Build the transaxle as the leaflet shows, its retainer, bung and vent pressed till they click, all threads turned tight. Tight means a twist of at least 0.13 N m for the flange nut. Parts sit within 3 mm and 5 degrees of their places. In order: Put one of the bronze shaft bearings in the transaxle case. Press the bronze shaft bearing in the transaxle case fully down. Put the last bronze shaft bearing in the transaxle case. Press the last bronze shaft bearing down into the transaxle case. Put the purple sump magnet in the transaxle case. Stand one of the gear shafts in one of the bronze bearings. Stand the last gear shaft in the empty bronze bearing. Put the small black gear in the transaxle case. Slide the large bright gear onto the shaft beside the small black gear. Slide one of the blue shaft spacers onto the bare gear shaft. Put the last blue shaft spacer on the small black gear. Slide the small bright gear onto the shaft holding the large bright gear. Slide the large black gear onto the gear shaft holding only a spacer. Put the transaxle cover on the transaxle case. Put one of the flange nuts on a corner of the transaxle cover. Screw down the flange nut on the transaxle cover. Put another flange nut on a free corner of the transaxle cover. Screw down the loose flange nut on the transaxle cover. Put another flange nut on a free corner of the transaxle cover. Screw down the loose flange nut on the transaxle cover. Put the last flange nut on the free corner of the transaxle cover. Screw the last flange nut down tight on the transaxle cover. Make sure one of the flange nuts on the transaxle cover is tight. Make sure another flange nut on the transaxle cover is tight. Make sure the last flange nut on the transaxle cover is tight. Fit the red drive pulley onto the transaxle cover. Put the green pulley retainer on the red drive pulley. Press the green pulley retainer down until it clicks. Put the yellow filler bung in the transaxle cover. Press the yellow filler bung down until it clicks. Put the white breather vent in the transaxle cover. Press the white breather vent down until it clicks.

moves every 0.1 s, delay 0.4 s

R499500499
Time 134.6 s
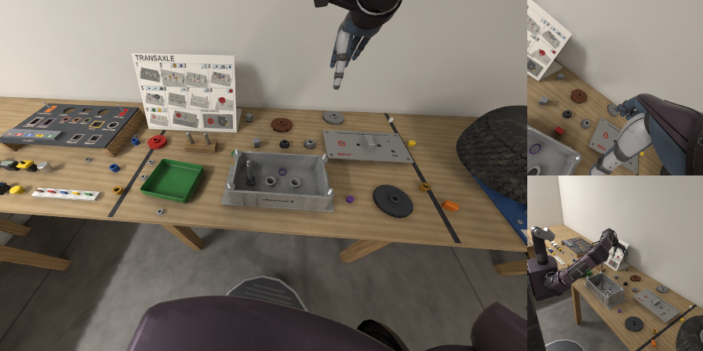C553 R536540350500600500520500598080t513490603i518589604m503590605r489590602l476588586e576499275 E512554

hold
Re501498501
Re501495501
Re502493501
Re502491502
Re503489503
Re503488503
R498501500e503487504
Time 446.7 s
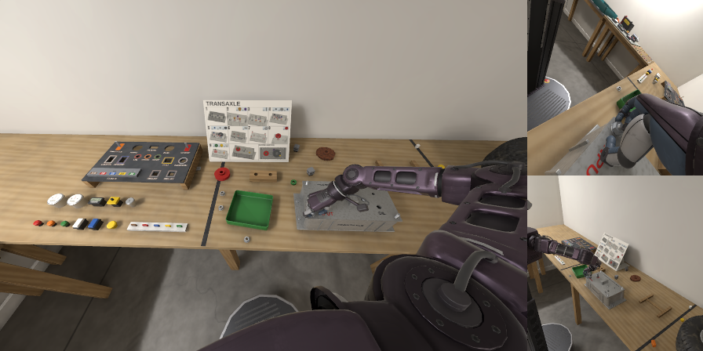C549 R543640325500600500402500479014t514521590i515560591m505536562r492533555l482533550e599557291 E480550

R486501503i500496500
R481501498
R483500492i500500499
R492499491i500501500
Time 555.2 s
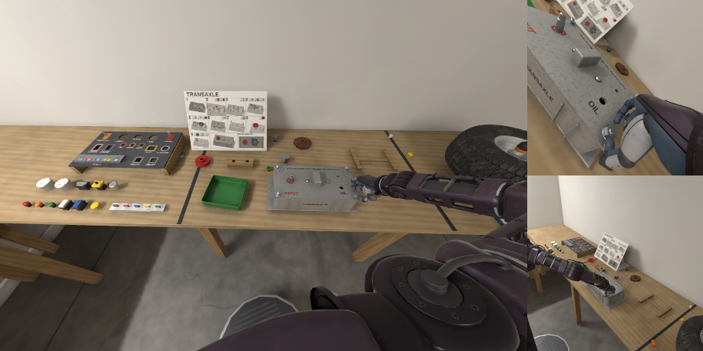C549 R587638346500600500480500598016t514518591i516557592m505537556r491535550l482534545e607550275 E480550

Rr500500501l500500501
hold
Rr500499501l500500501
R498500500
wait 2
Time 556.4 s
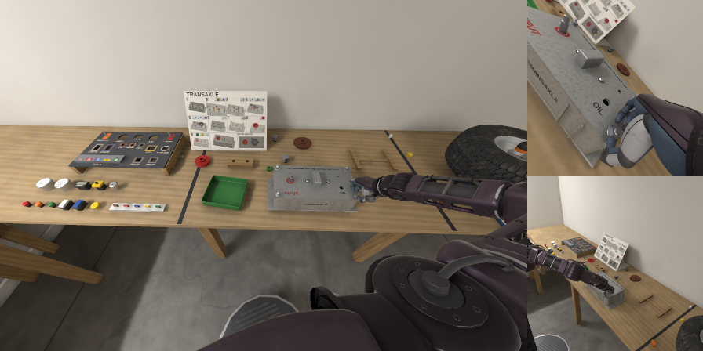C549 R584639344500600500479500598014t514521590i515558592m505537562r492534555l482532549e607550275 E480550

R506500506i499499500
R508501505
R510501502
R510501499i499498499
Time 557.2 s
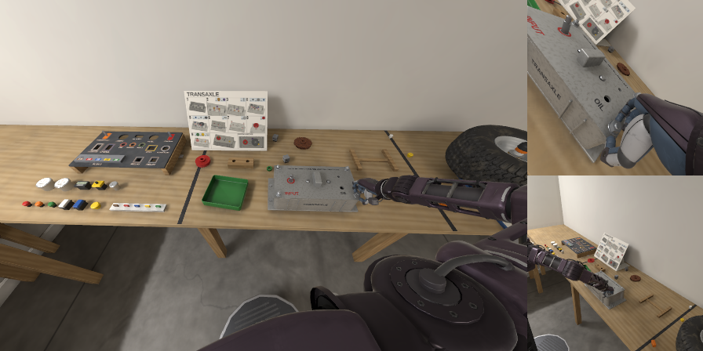C549 R588638342500600500479500598015t514521590i514560592m505537563r492534555l482532549e608549273 E480550

R496501518
R490500517i500500501
R490500507i500501501
R492499498
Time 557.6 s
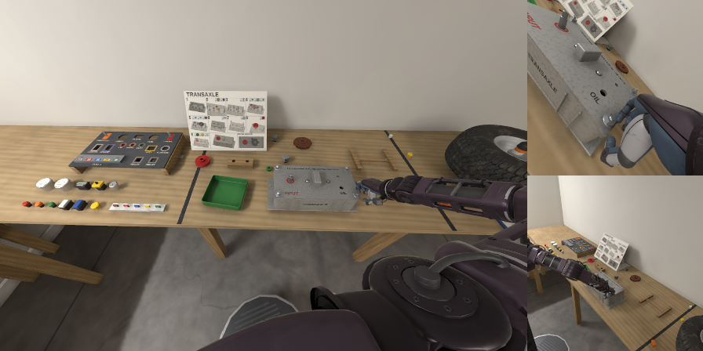C549 R590639343500600500480500598014t514521590i514558591m505537562r492534555l482532549e607548274 E480550

R491499494
R489499495t505501500
R487499498t505501499
R487499501t506502499
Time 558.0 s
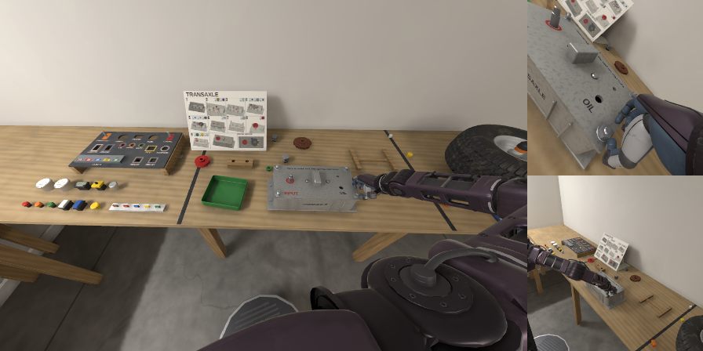C549 R588639348500600500479501598014t511520591i514557592m505537563r492534555l482532549e605550277 E480550

R488500505t505503498
R490501506
R492500498t501505498
R494499487t499505498
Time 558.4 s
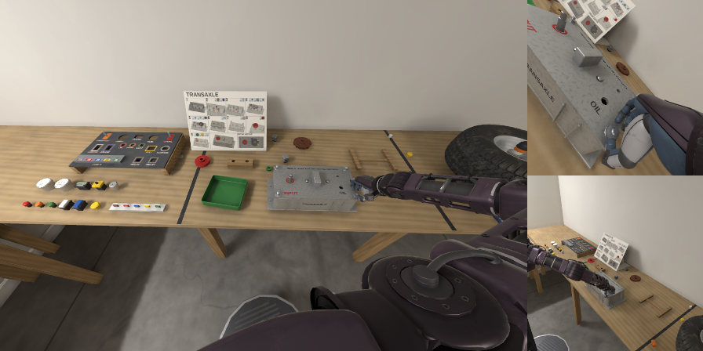C549 R585639346500600500479500598016t513519592i514558592m505537563r492534555l482532549e606550277 E480550

R501499481t498501500
R507499481t497499501
R507500492t498498501
R504501502
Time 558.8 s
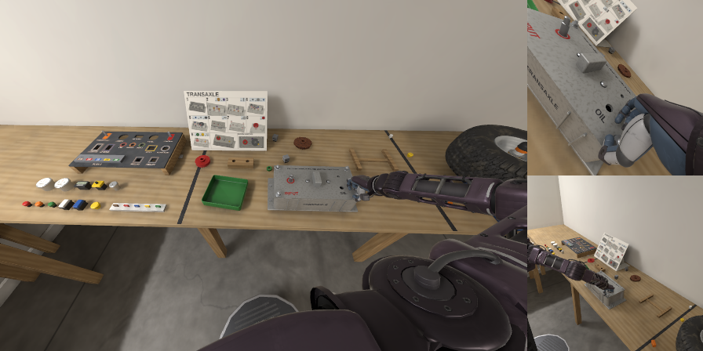C549 R582639345500600500479500598013t517522590i514558592m505537563r492534555l482532549e606551277 E480550

R505501506
R508500506i499501500
R511500503
R511501499
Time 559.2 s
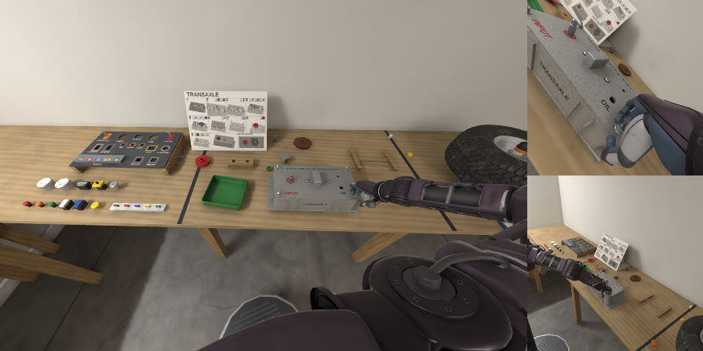C549 R585639341500600500479500598013t515522591i515557592m505537563r492534555l482532549e607548274 E480550

R509501495i499499500
R507501494
R505501502i500497500
R503501513i500496500
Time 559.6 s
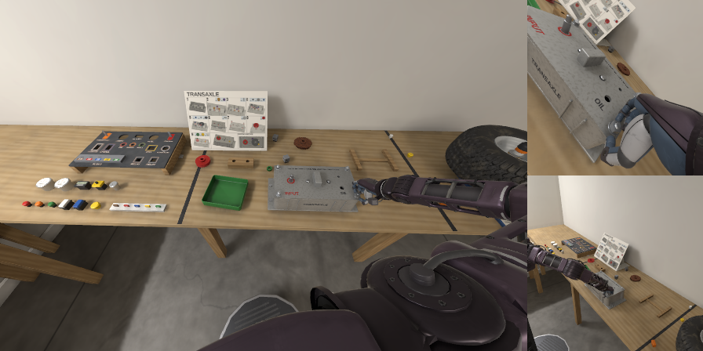C549 R588639342500600500479500598014t514521591i514560592m505537563r492534555l482532549e607548274 E480550

R496501518
R490501516i500499500
R490500507i500501500
R492499498
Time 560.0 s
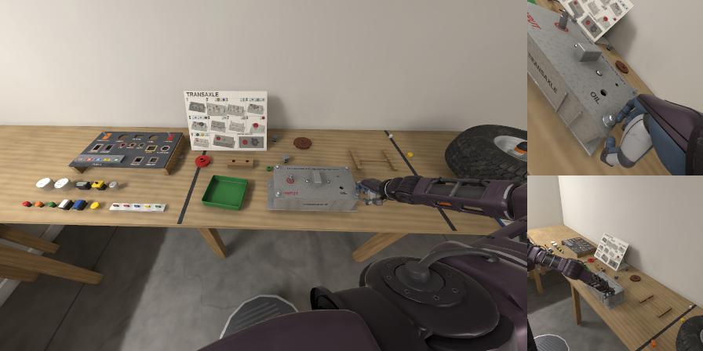C549 R590639343500600500480500598014t514521591i514558592m505537563r492534555l482532549e607547274 E480550

R491499494
R489499494t504501499
R488499497
R487499501t505501499
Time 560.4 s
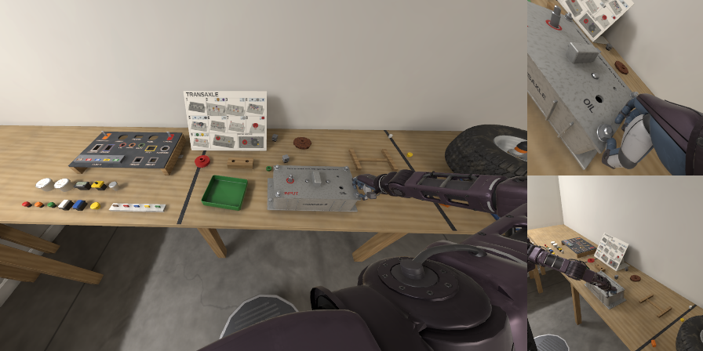C549 R588639348500600500479500598014t512520591i514558592m505537563r492534555l482532549e605550278 E480550

R487500505t505502498
R489501506t504504498
R492500498t502504497
R494499487t500504498
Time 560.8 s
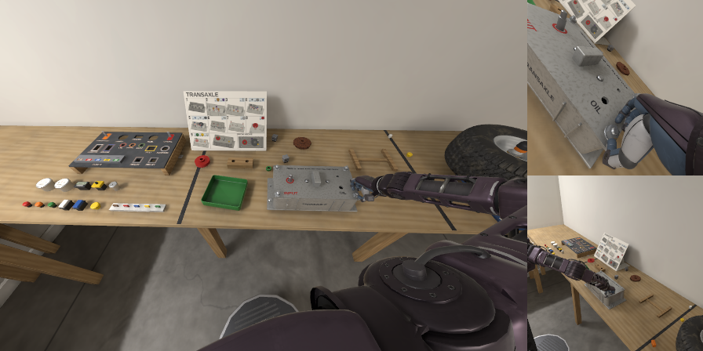C549 R586639346500600500480500598016t512519592i514558592m505537563r492534555l482532549e605550277 E480550

R501499480t499501500
R508499482t498499501
R508500491t498499501
R504500502
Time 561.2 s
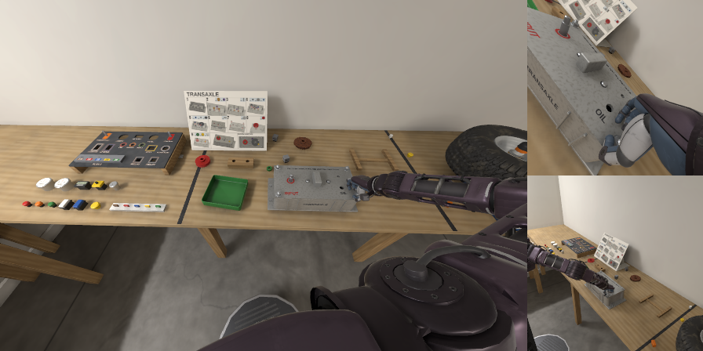C549 R583639346500600500479500598014t517521590i514558592m505537563r492534555l482532549e606550277 E480550

R506501506
R509501505i499499500
R511501502
R510501499
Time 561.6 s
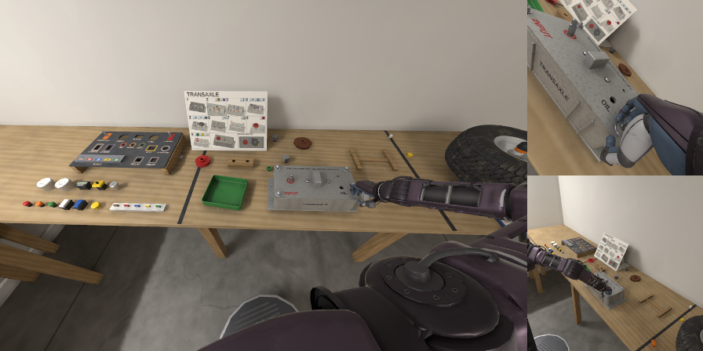C549 R585639341500600500479500598014t515521590i515559592m505537563r492534555l482532549e607547275 E480550

R509501495
R507501494i500497500
R505501502
R504502511i500496499
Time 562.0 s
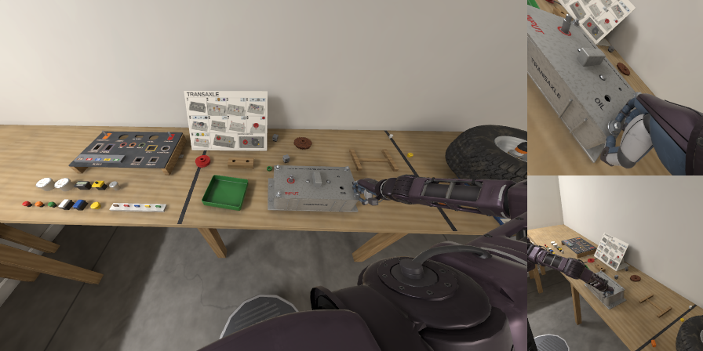C549 R588639342500600500479500598014t514521591i514559592m505537563r492534555l482532549e607547275 E480550

R501502511
Ri500501500
R499499500
hold
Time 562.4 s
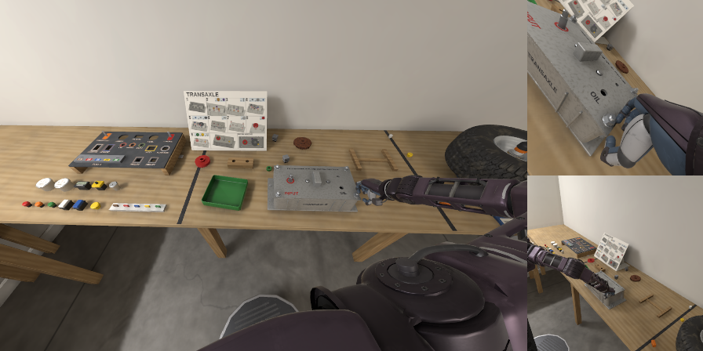C549 R590639343500600500480500598013t514521591i514557592m505537563r492534555l482532549e607547275 E480550

hold
R494499506
R489499512
R489500506
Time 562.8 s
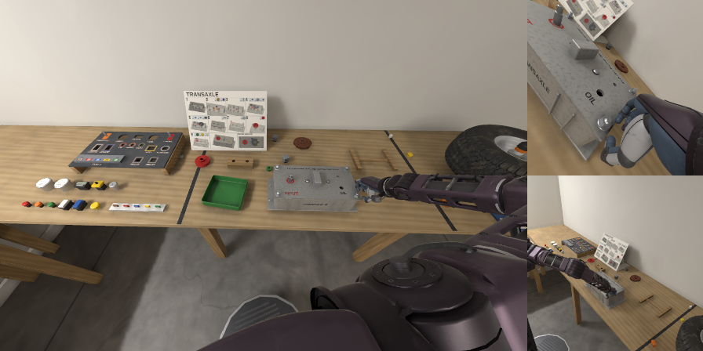C549 R591639345500600500479500598013t514521591i514558591m505537563r492534555l482532549e606548277 E480550

R493500497
R492500493
R490500493t503499500
R488500496
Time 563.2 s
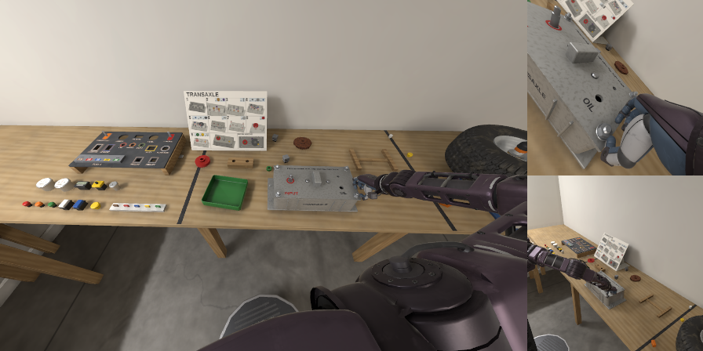C549 R589639348500600500480500598013t513521591i514558591m505537563r492534555l482532549e605549278 E480550

R488500500t505499500
R489500504
R490500505t503501500
R492500497
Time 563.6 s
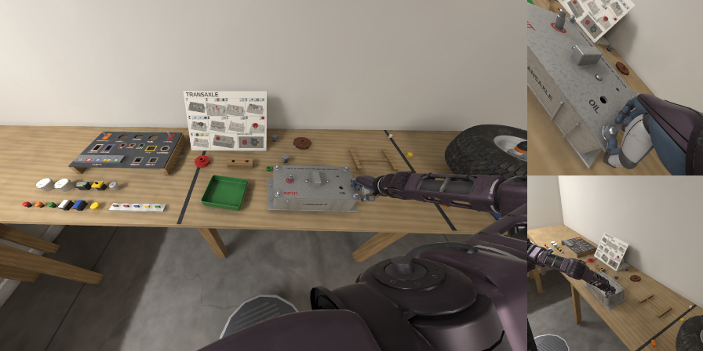C549 R586639346500600500479500598014t512521590i514558591m505537563r492534555l482532549e605549278 E480550

R494500487t500502499
R501500480t499501500
R507499482t498501500
R507500492t498500500
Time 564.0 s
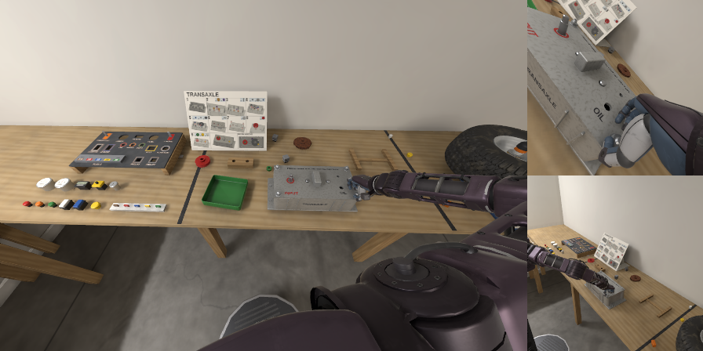C549 R583639347500600500479500598015t516519591i514558591m505537563r492534555l482532549e605550279 E480550

R504500502
R506501506
R509501505
R511500502i499500500
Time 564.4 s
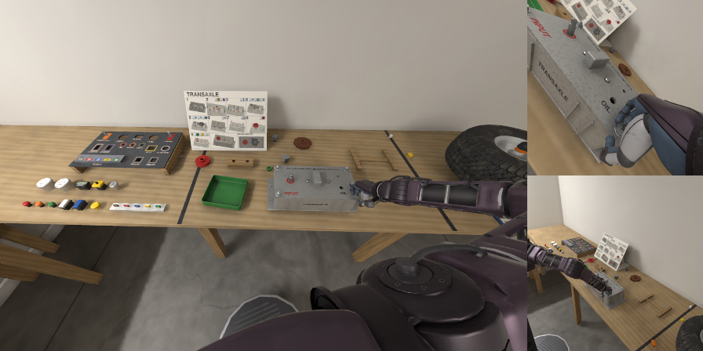C549 R584639340500600500479500598014t515521591i514558592m505537563r492534555l482532549e607547276 E480550

R510500499
R508500495
R506500494i500497500
R506501503
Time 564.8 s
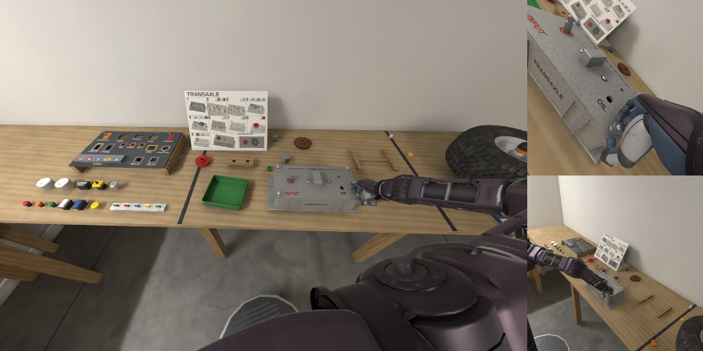C549 R587639342500600500479500598014t514521591i515559592m505537563r492534555l482532549e607547276 E480550

R504501513i500495499
R497501518
R490501516i500500499
R490500506i500501500
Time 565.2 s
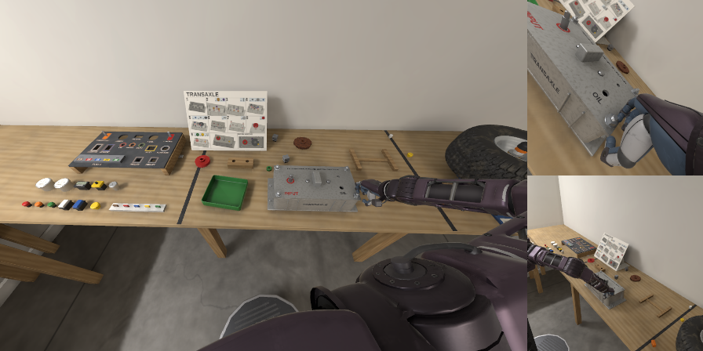C549 R590639341500600500479500598015t514521590i514560592m505537563r492534555l482532549e606546275 E480550

R492499496
R491499493
R489499495t504501500
R488499498t505501499
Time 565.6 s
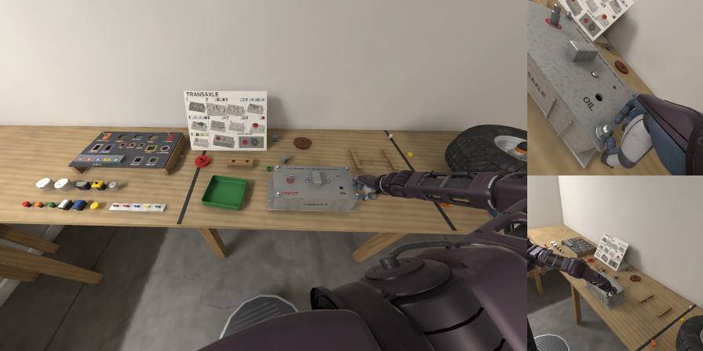C549 R589640348500600499480501598014t512520591i514557591m505537563r492534555l482532549e605548279 E480550

R488500501
R489500504t504503498
R489500505
R491500498
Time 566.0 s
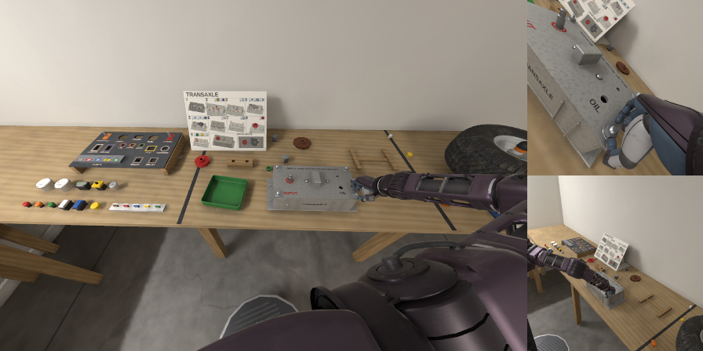C549 R586640346500600500479500598015t512519592i514557591m505537563r492534555l482532549e605548279 E480550

R494499488t500504497
R501499481t499501499
R507499482t498499500
R507499492t498499501
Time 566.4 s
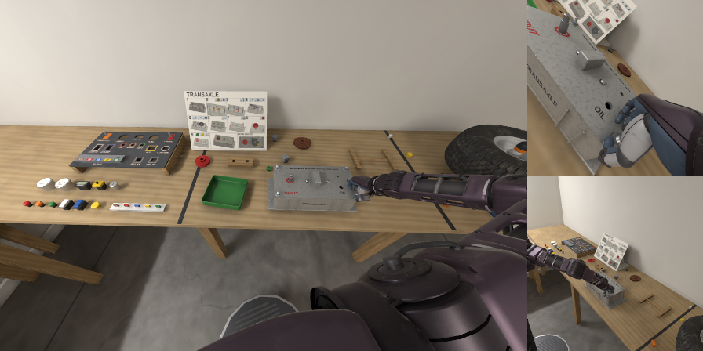C549 R583640347500600500480500598016t517519591i514557591m505537563r492534555l482532549e605549280 E480550

R504500502
R506501506
R508500505
R510500502i499499500
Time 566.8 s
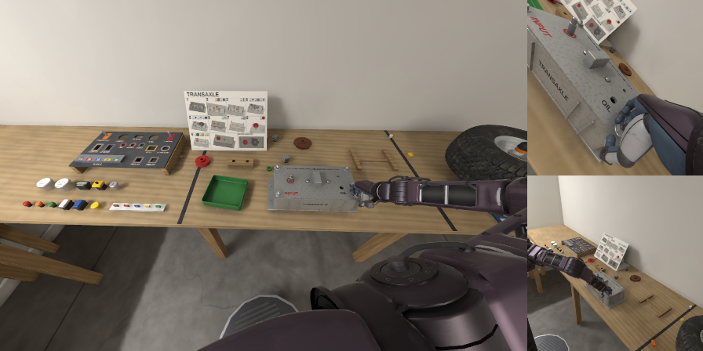C549 R584639341500600500479500598013t515522589i514558592m505537563r492534555l482532549e606546277 E480550

R510500498
R508501495
R507501494
R506501503i500496499
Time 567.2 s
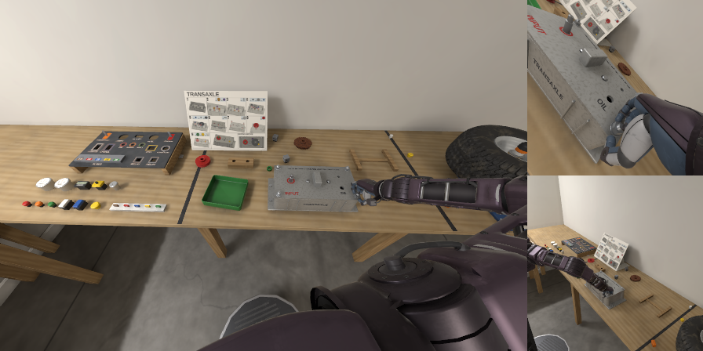C549 R587639342500600500479500598014t515521590i515559592m505537563r492534555l482532549e606546277 E480550

R504501513i500495499
R496501517e493504515
R490501516i500501500e495504512
R491500506
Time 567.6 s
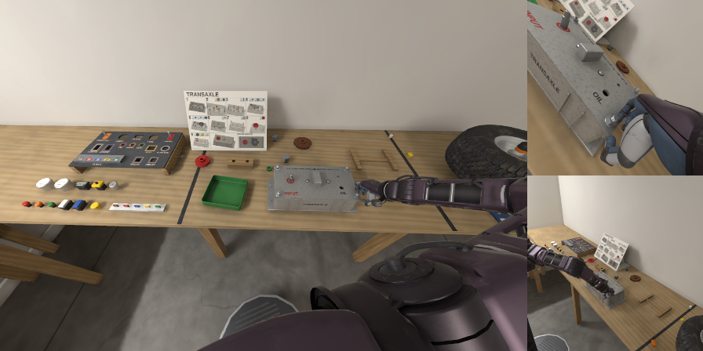C549 R590639342500600500479500598014t515521590i514560592m505537563r492534555l482532549e606545276 E480550

R493500497
R492500494
R490500494t503499501
R488499496
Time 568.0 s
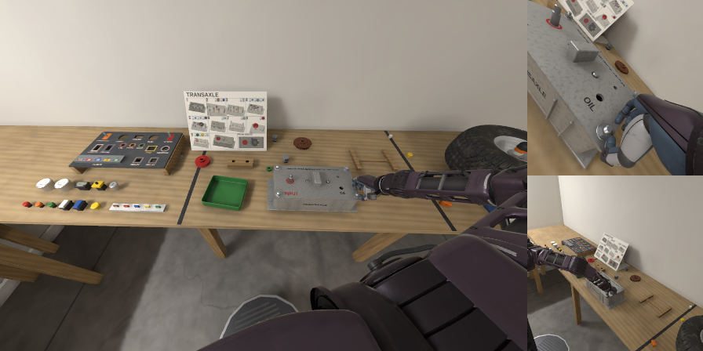C549 R589640348500600499480501598013t513521590i514557591m505537563r492534555l482532549e604546282 E480550

R487500499t505499501
R489500504
R490501505t504501500
R492501497
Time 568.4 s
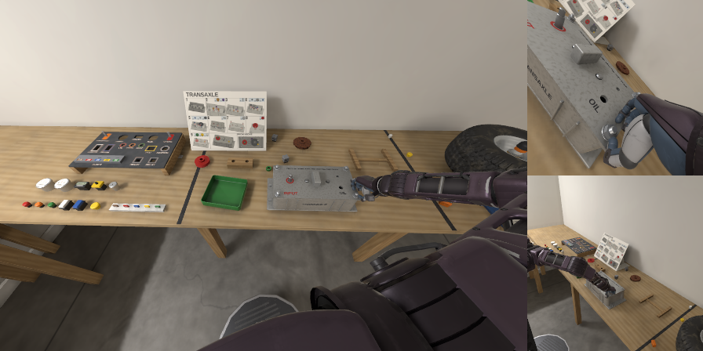C549 R586640346500600500479500598014t511521590i514558591m505537563r492534555l482532549e604546281 E480550

R494501487
R502499482t499501500
R507498482
R508500491t498500499
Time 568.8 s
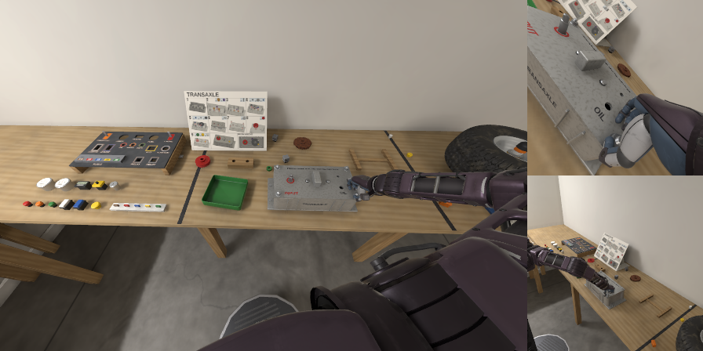C549 R583640347500600500479500598015t516520591i514558591m505537563r492534555l482532549e604548281 E480550

R504501501
R505501506t499500500
R508500506
R511501503
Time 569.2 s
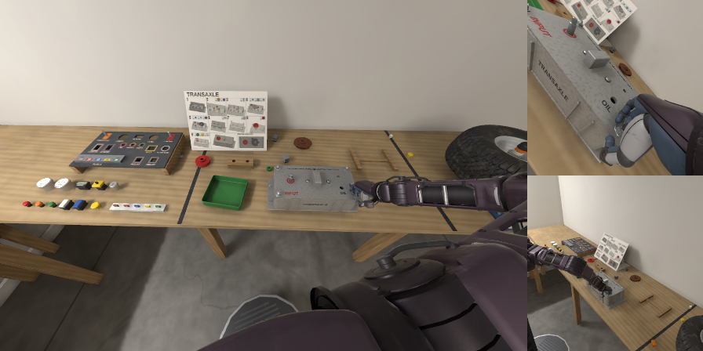C549 R584640340500600500480500598014t515521591i514558591m505537562r492534555l482532549e605544279 E480550

R512501499i499499500
R509500495
R507500495i499497501
R505501503i500496500
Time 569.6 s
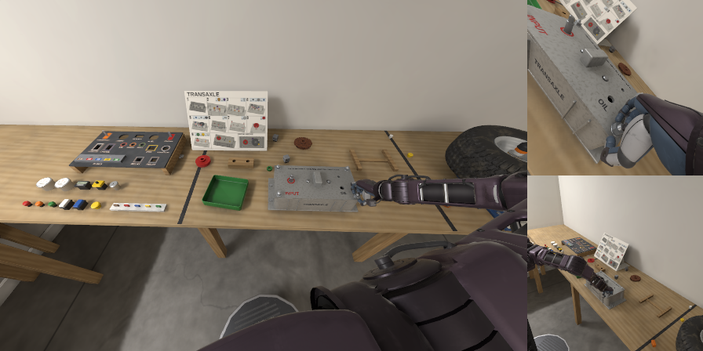C549 R587640342500600500479500598014t514521591i515560592m505537562r492534555l482532549e606545279 E480550

R504501512i500495500
R502501510
R500500505i500500499
Ri500501500
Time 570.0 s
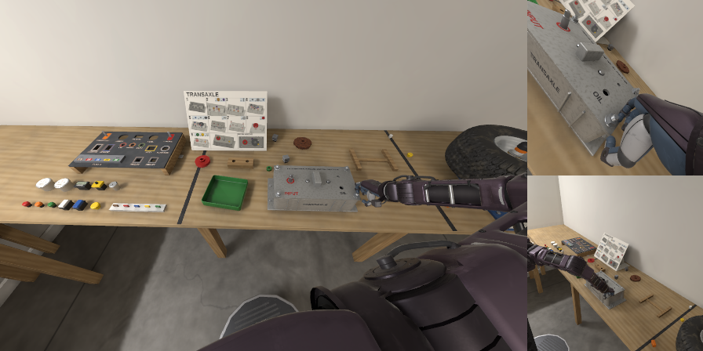C549 R590640342500600500480500598015t514521591i514560592m505537563r492534555l482532549e605544278 E480550

hold
Ri500501500
hold
hold
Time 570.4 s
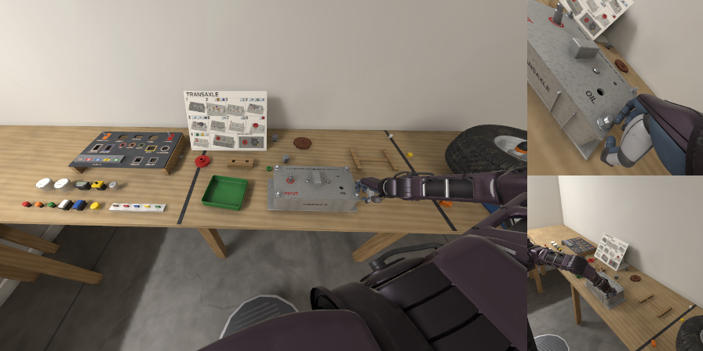C549 R591640345500600500480500598013t514521591i514557591m505537563r492534555l482532549e604545281 E480550

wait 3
R494500507
R490500512
R491501506
R493499498
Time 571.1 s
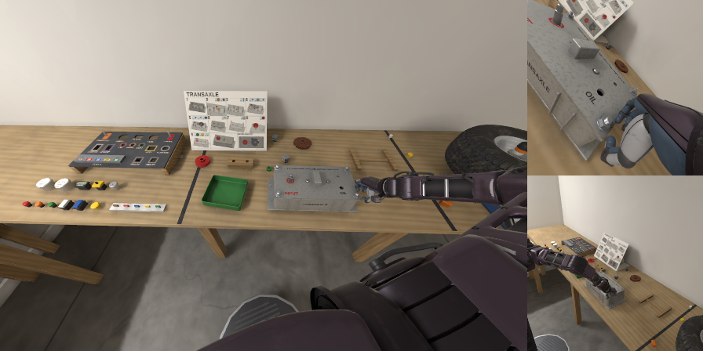C549 R591640345500600500480500598013t514521591i514558591m505537563r492534555l482532549e604545281 E480550

R491499495
R489499494t504500499
R488499496
R487499499t507500499
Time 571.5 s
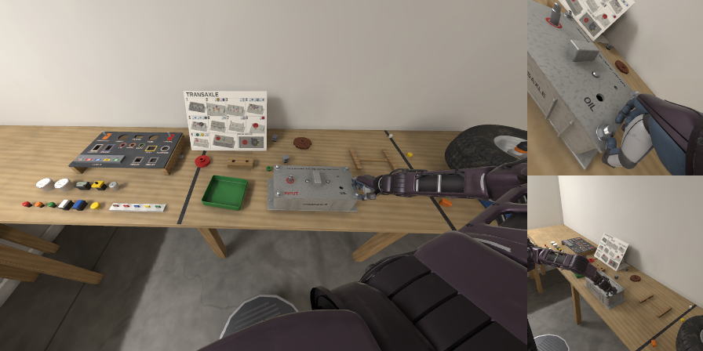C549 R589640348500600499479501598014t512521591i514558591m505537563r492534555l482532549e603545284 E480550

R487499504t507502499
R489500506t506503498
R491500499t504504497
R493500488t503505497
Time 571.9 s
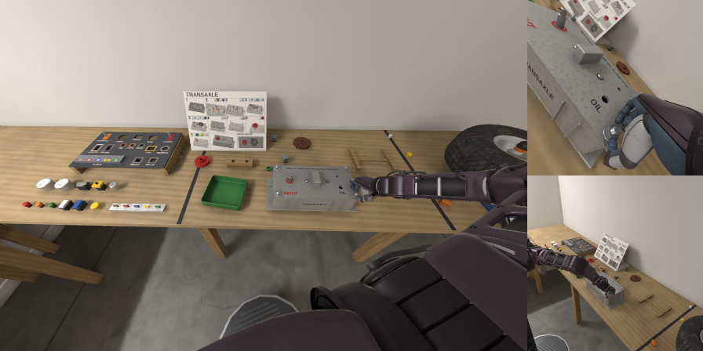C549 R586640346500600500479500598015t510519591i514558591m505537563r492534555l482532549e603546283 E480550

R498499482t503505497
R504498480t502502499
R508500488t498499501m500499500
R507501500t497498501
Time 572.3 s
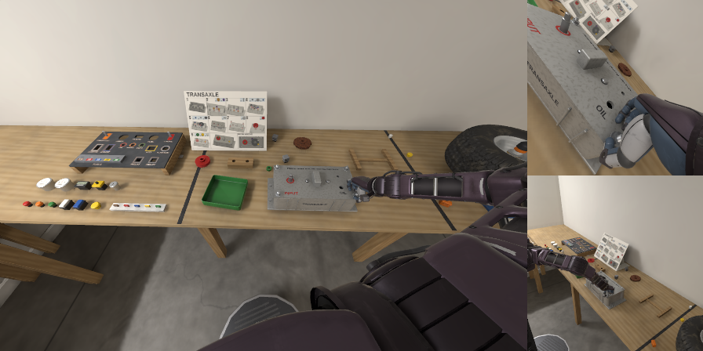C549 R583640346501600500479500598015t514520591i514558591m505537563r492534555l482532549e603546282 E480550

R506502506t497498501
R508501506
R511501503i499501501m500500502
R513501500
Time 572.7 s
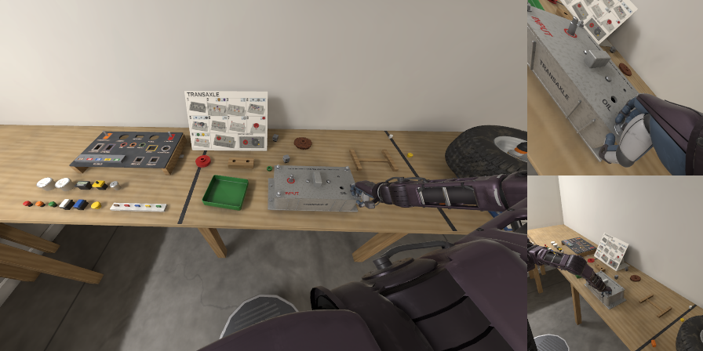C549 R585640341500600500479500598012t516522589i514558591m505537562r492534555l482532549e605544280 E480550

R513501496
R515501496
R516502504i498497500
R512502513i498494499
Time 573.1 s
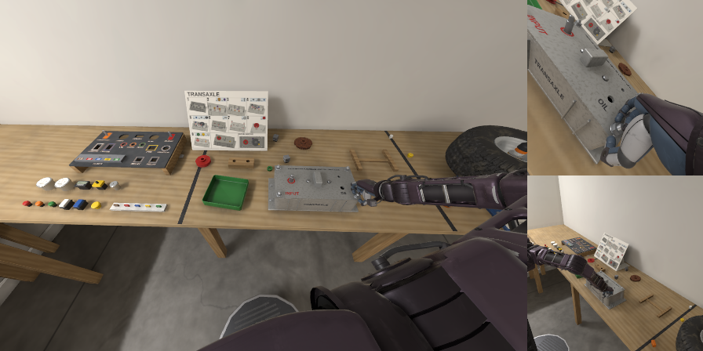C549 R587640342499600500479500598014t514521590i515559591m505536562r492534555l482532549e606544280 E480550

R499501517i499496499
R489499516i499499500m500501499
R488499507
R493499498i499501500
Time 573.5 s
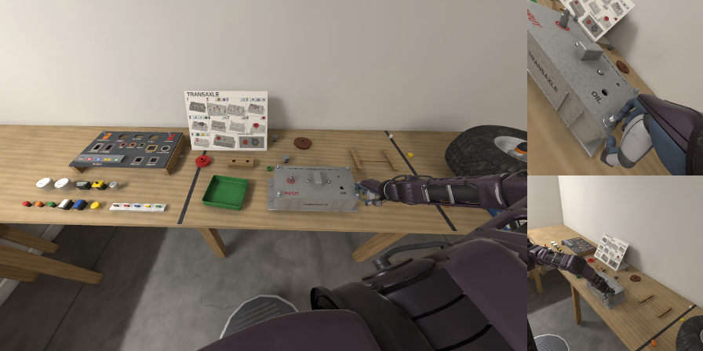C549 R591640343500600500479500598014t514521590i514559592m505536563r492534555l482532549e605544280 E480550

R492499494t503501500i500501500
R490499494t504501500
R487499496t506501500
R486499499t507501499
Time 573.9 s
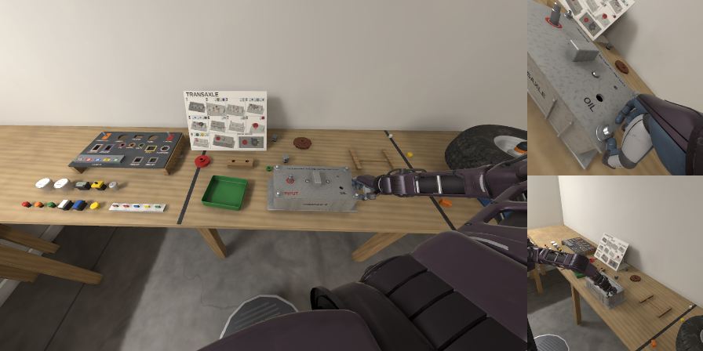C549 R589640348501600499479501598014t511520591i514557592m505537562r492534555l482532549e603545284 E480550

R485499502t510501499
R485499503t513502499
R484500495t515503498
R484500486
